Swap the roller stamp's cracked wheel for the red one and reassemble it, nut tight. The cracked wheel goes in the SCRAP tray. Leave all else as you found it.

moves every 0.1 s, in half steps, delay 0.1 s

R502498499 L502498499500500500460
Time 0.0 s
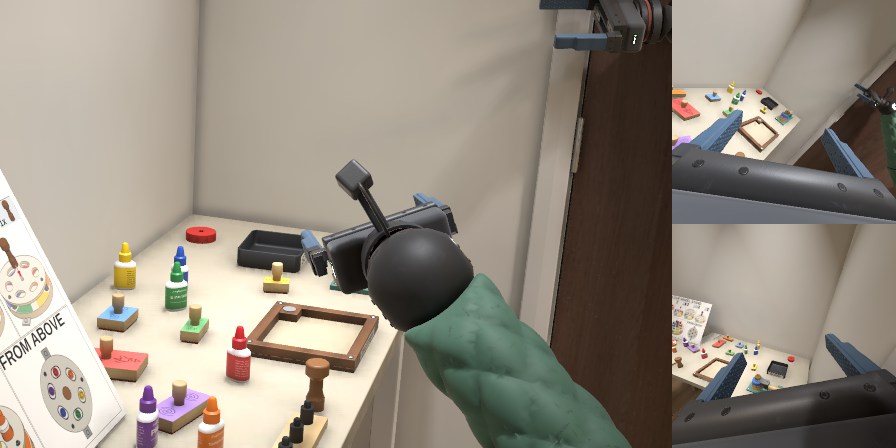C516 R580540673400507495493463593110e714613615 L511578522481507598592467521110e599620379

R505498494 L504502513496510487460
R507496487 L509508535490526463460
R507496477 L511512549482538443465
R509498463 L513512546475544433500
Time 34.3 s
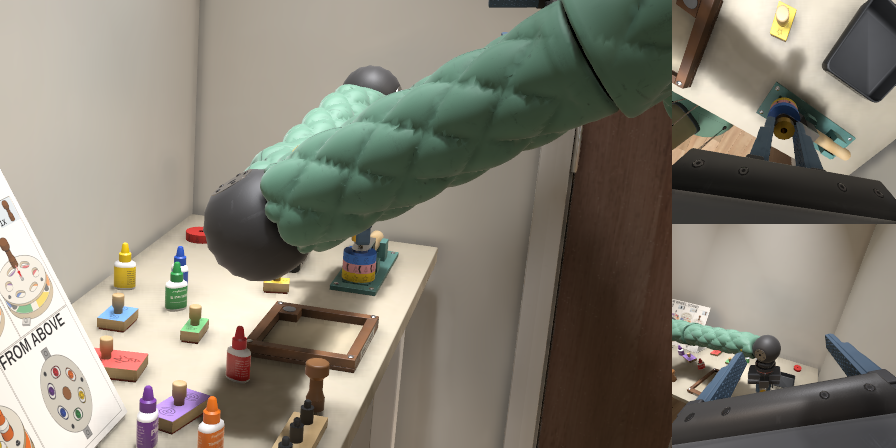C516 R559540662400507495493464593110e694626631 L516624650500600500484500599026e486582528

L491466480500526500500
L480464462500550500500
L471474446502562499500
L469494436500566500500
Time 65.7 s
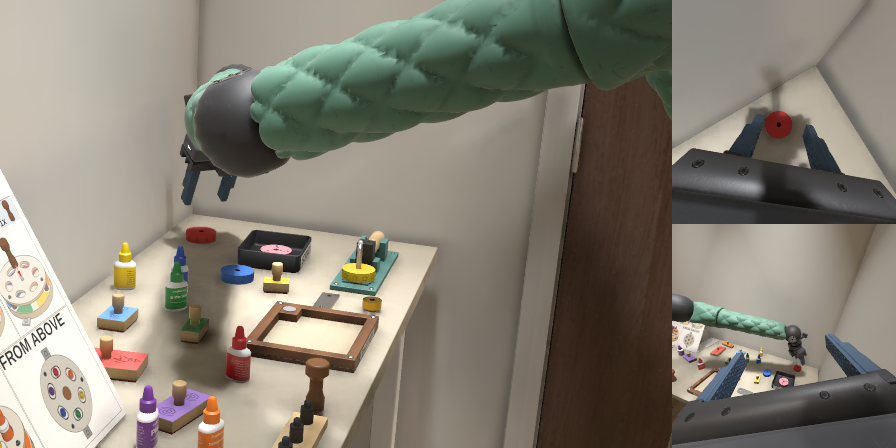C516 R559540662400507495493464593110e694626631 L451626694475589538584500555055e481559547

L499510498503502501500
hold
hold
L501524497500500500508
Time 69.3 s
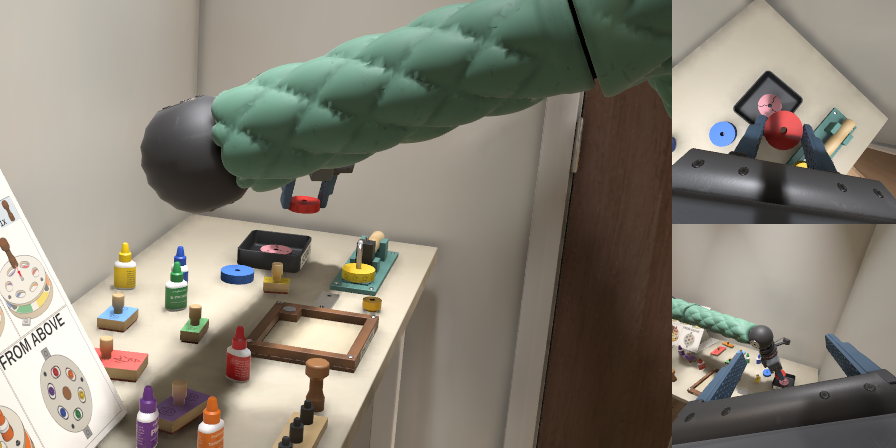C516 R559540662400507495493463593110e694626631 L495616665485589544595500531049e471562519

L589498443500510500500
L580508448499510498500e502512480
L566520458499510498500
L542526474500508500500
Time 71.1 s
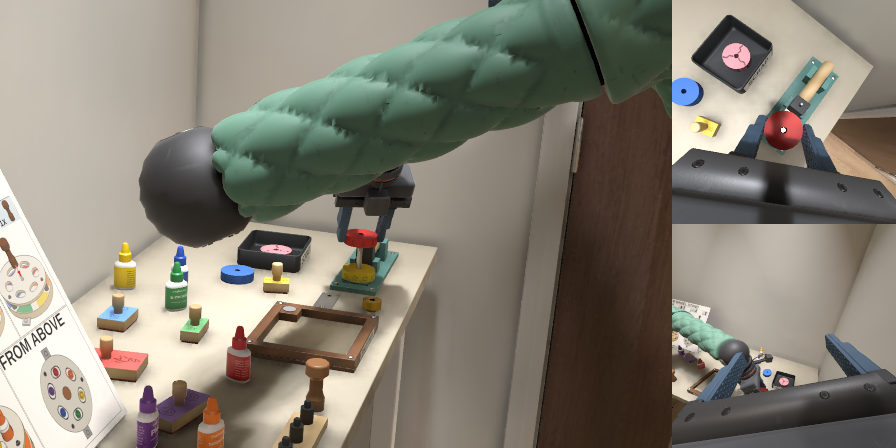C516 R559540662400507495493463593110e694626631 L515623652490589545598500522049e472568511

L501510497
L501510497
L501510497
L501510497
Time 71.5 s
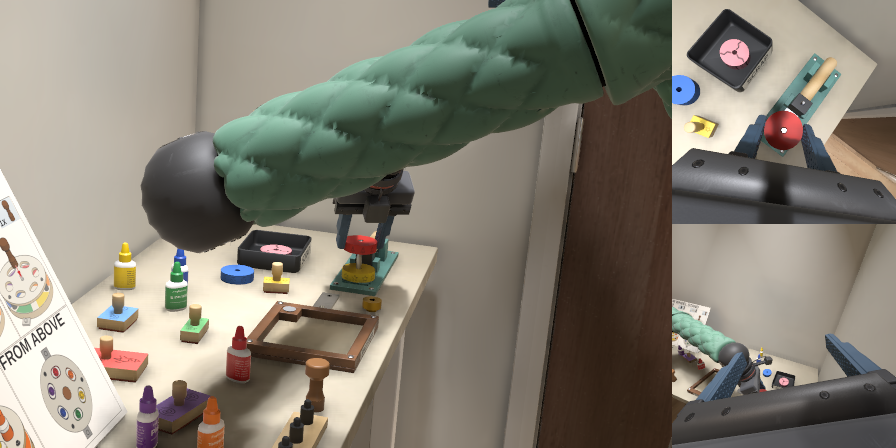C516 R559540662400507495493463593110e694626631 L515626652490589545598500522049e473569510

L501508497
L501508497
L502508499
L502510499
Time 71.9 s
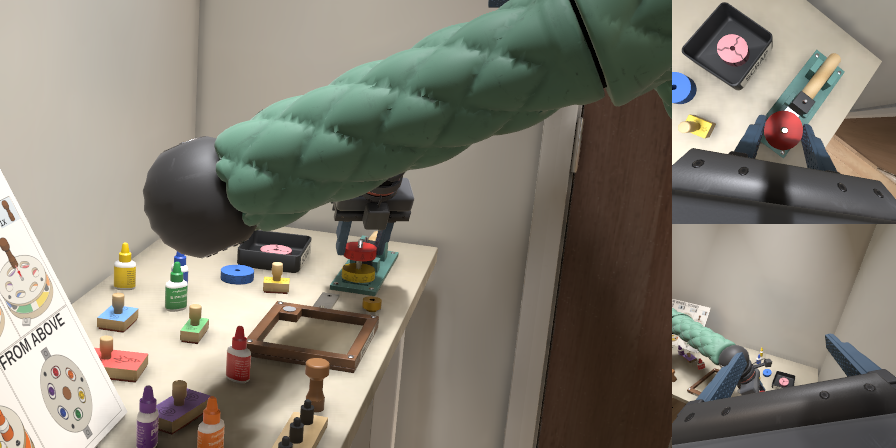C516 R559540662400507495493463593110e694626631 L516628651490589545598500522049e473570510

L501510497
L501508497
L499508498
L501508497
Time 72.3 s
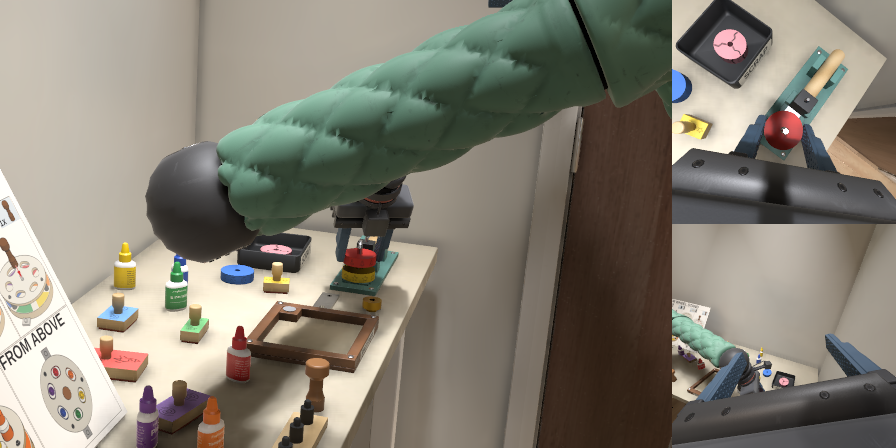C516 R559540662400507495493463593110e694626631 L516631652490589545598500522049e474572510

L501510497
L501506497
hold
hold
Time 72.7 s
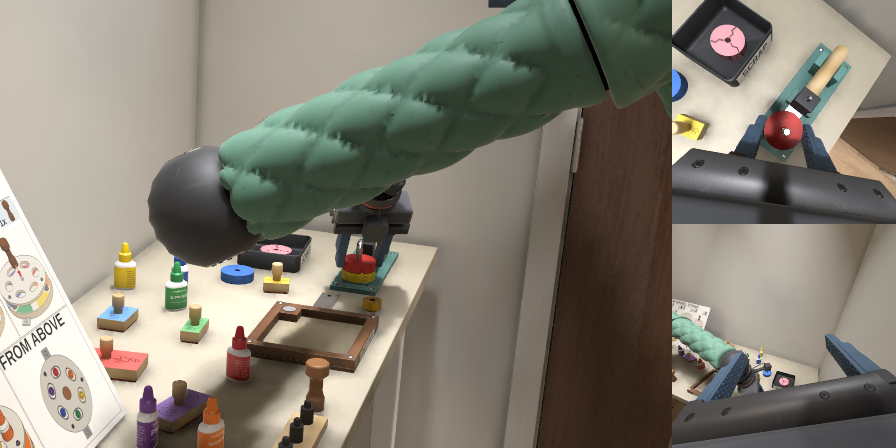C516 R559540662400507495493463593110e694626631 L516633651490589545598500522049e475573510

L502498499500500500515
hold
hold
hold
hold
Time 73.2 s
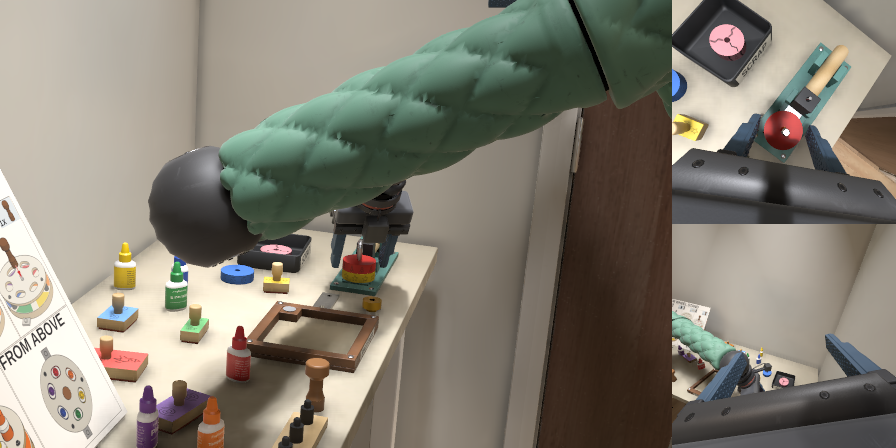C516 R559540662400507495493463593110e694626631 L516633652490589545598500522064e475573510

L499486498
L499466498
L499448498e488476510
L501440497e487472511
L478442496498498501500
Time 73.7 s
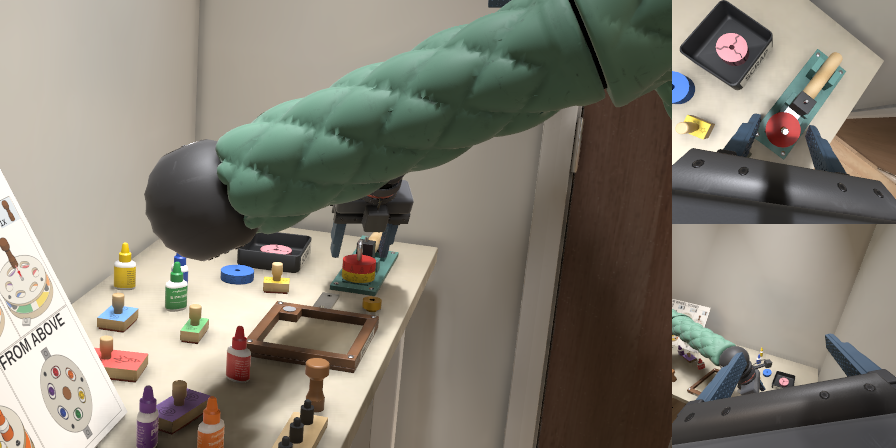C516 R559540662400507495493463593110e694626631 L515628652490589545598500522064e473570510

L441452493497496499500
L407468492497496499500
L390486491497496499500
L386496490496494499500
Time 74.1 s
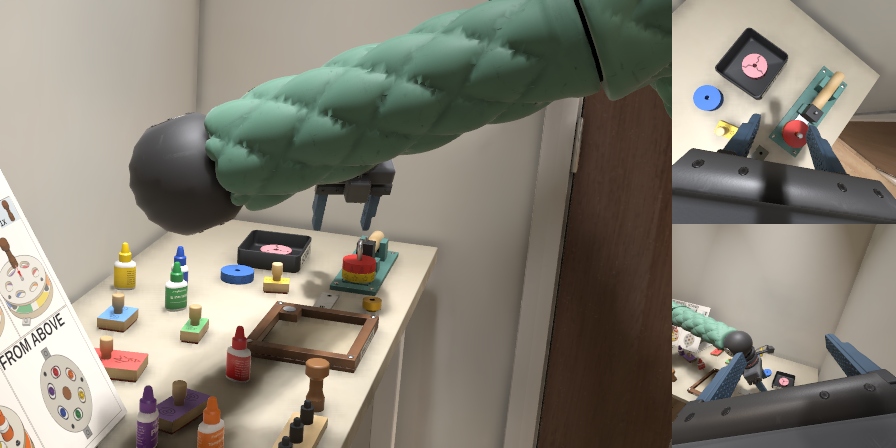C516 R559540662400507495493464593110e694626631 L505618651489589544597500524064e469564508

L381498489496494499500
L390506491497494499500e489478491
L396522491497494499500e494488494
L424540492
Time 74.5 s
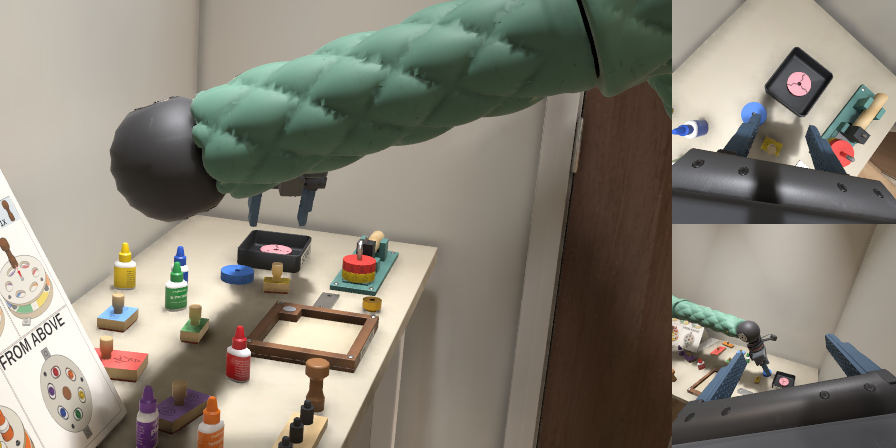C516 R559540662400507495493463593110e694626631 L481619650489591541596500527064e466559503

L454554494498496501500
L484546497
L497522499498498501500
hold
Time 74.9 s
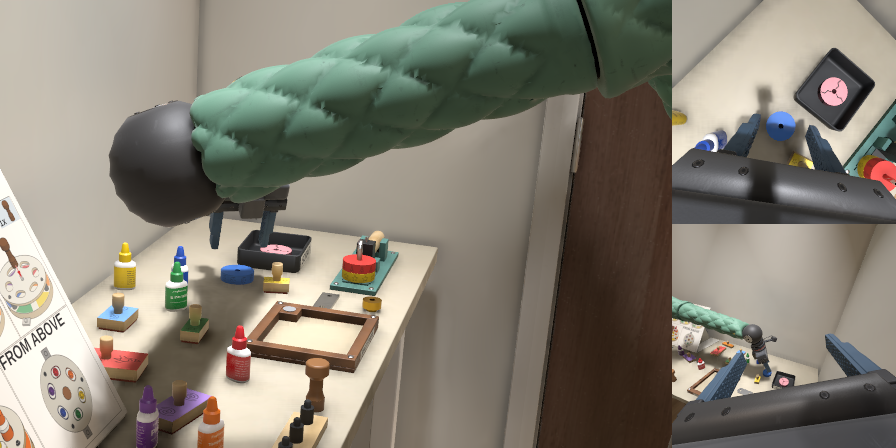C516 R559540662400507495493463593110e694626631 L470629649488591539595500530064e467561502

L504494499
hold
hold
L502524499
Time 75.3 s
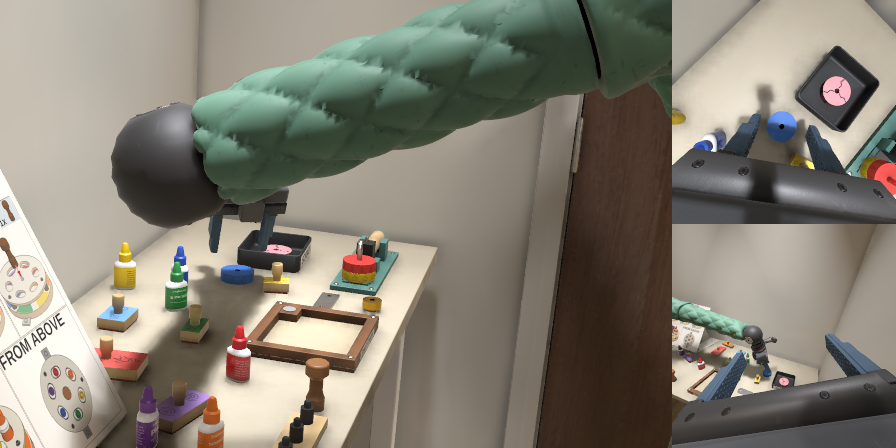C516 R559540662400507495493463593110e694626631 L470629648488591539595500530064e467561502

L502548499
L503556497
L501536497
L501518497
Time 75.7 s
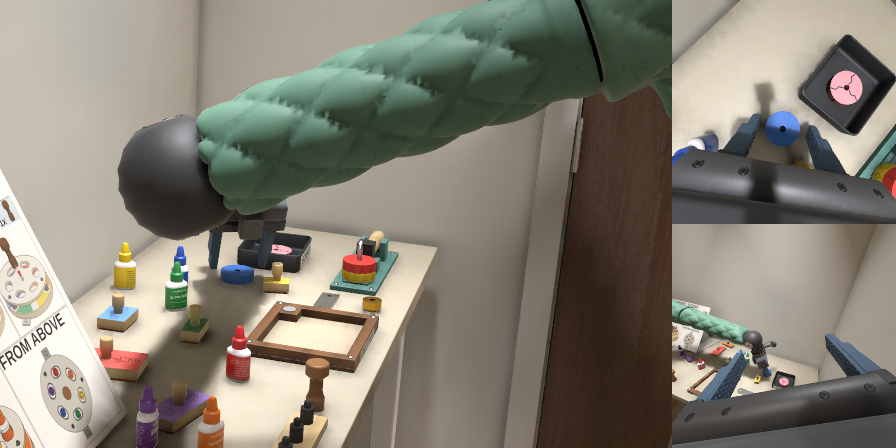C516 R559540662400507495493463593110e694626631 L470637649488591539595500530064e469564503

hold
hold
hold
L502496499500500500474
hold
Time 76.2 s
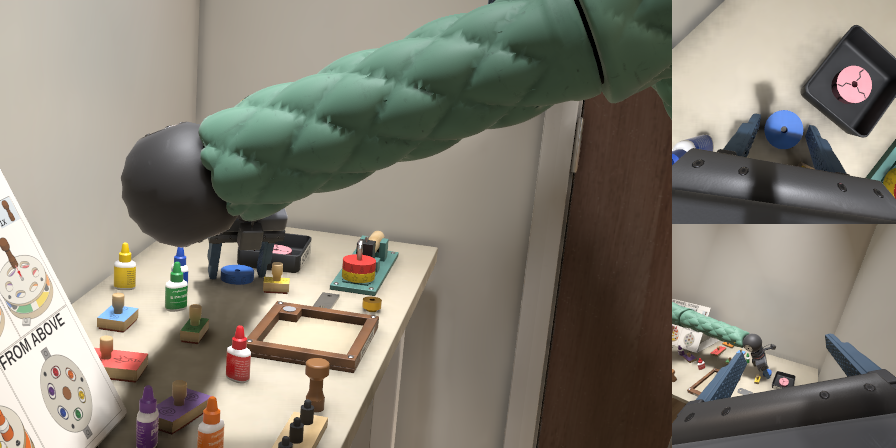C516 R559540662400507495493463593110e694626631 L470640648488591539595500530064e469565503

hold
hold
hold
hold
L502490499
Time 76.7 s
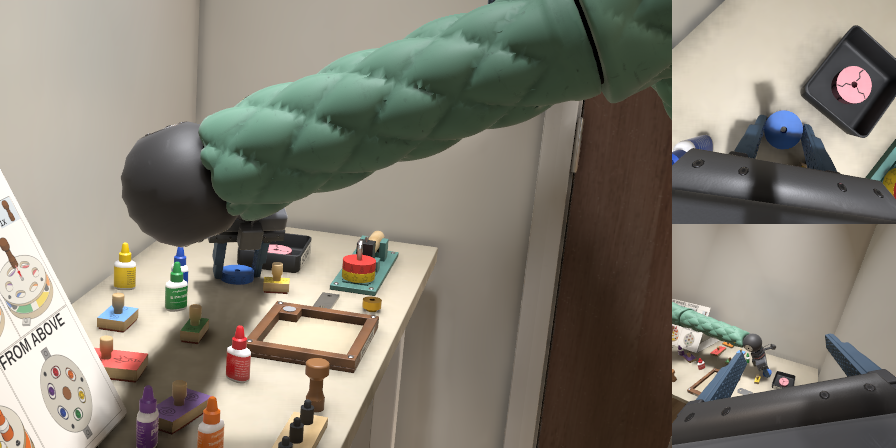C516 R559540662400507495493463593110e694626631 L470640649488591539595500530048e469565503

L502478499
L506452498
L510424499500502500500
L525410500500504500500e486466509
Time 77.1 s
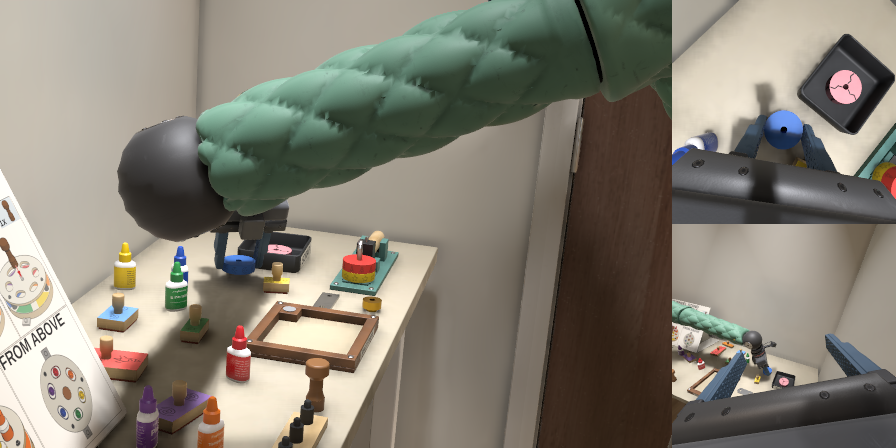C516 R559540662400507495493463593110e694626631 L471634648488591539595500530048e469564502

L547410504500506500500e488468514
L573428504e494482521
L590452505500504500500
L599474507500504500500
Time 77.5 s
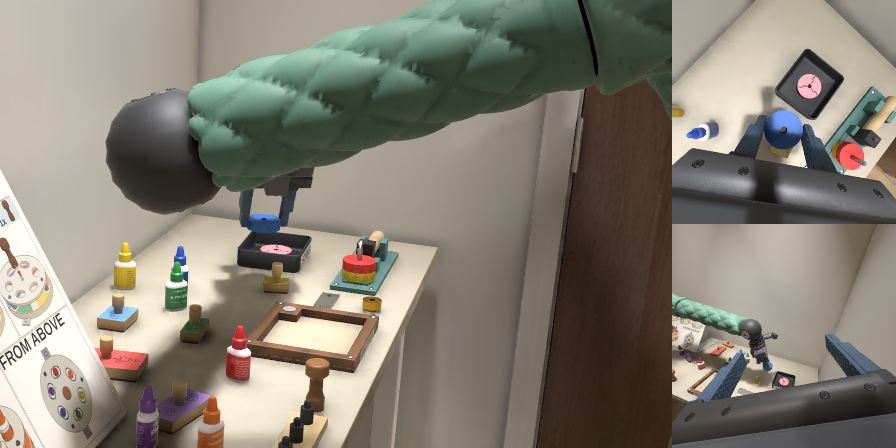C516 R559540662400507495493463593110e694626631 L481618649489591539596500527048e466558503

L605488509500506500500
L605496507
L607498506500504500500
L595506503500504500500
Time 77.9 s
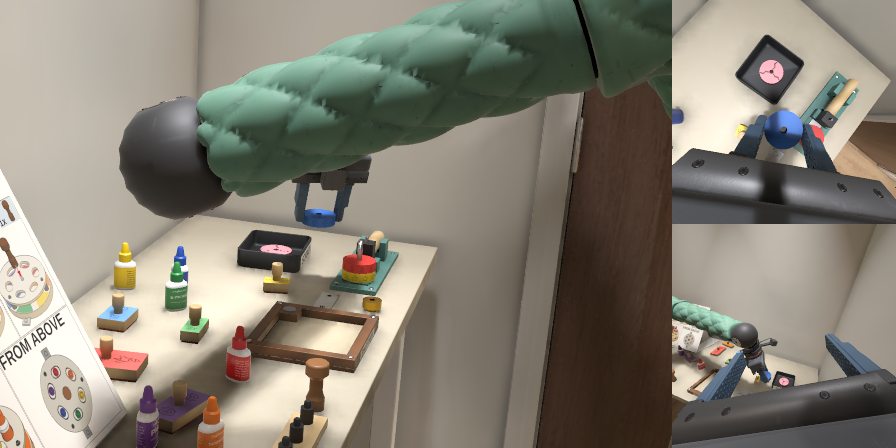C516 R559540662400507495493463593110e694626631 L502616651490591540597500524048e468560508

L576520503500504500500
L551524501e514518523
L521516500500502500500
L506508498
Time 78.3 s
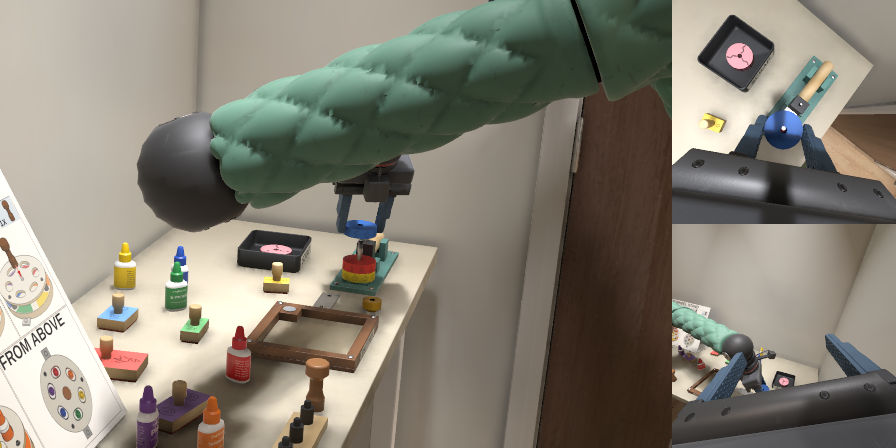C516 R559540662400507495493463593110e694626631 L515620651491591540597500522048e471565513

hold
hold
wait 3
L499500498
L499502498
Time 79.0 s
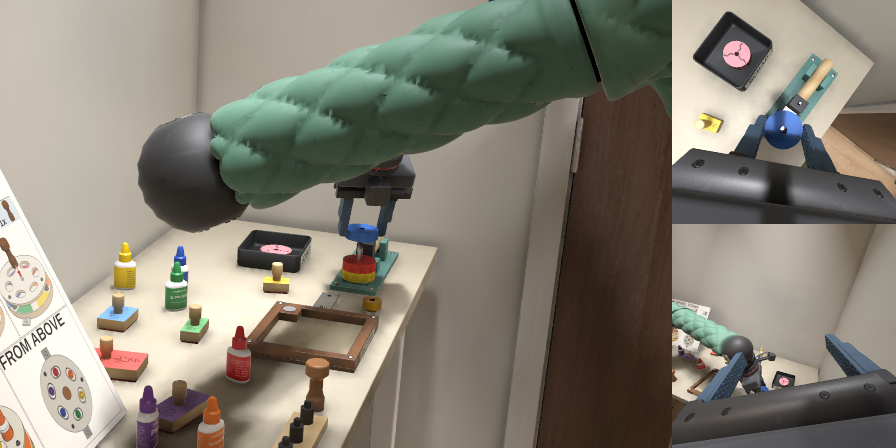C516 R559540662400507495493463593110e694626631 L516621651491591540598500522048e471565514

L501506497
L501508497
L501510497
L501508497
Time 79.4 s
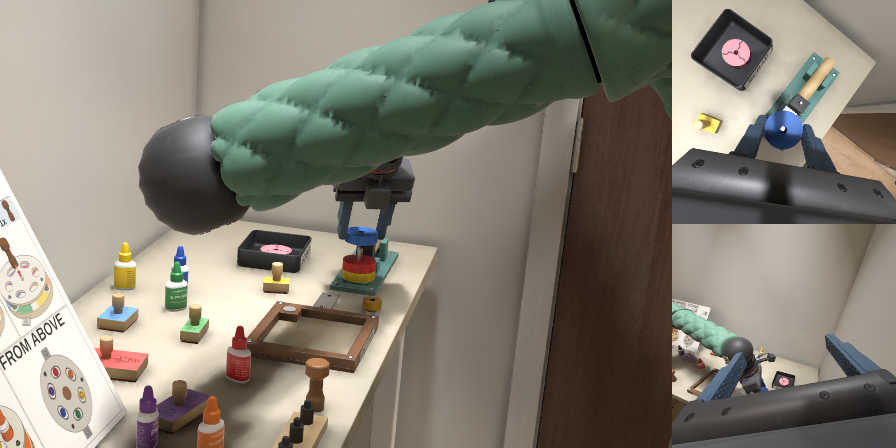C516 R559540662400507495493463593110e694626631 L516622651491591539598500522048e472566514

L501508497
L501508497
L501510497
L502510499
